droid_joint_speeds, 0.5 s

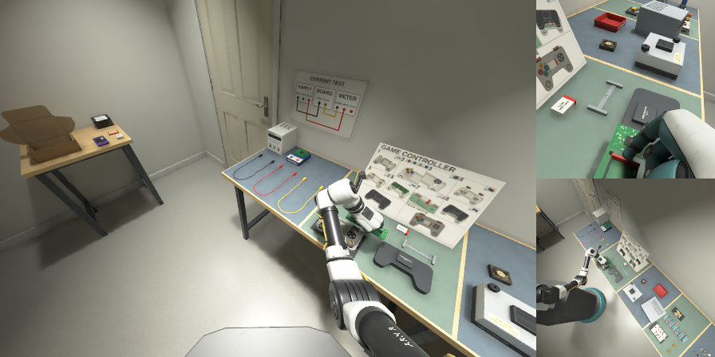R joints 31 4 72 -41 -107 128, 497 -397 101, 30 -28 -91, -68 -73 0, 30, tips 15 16 125, 15 77 125, 7 45 63, -10 42 56, -22 42 51. Torso joints 380. Base. Camera 86 -5 691, 76 -1 -66, -1 -100 0

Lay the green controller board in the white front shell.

[0.12, -0.28, -0.43, -0.17, 0.12, 0.32, 0.85, 0.000, 0.000, 0.000, 0.000, 0.000, 0.000, 0.000, 0.000, 0.000, 0.000, 0.000, 0.000, 0.000, 0.000, 0.000, 0.000, 0.000, 0.000, 0.000]
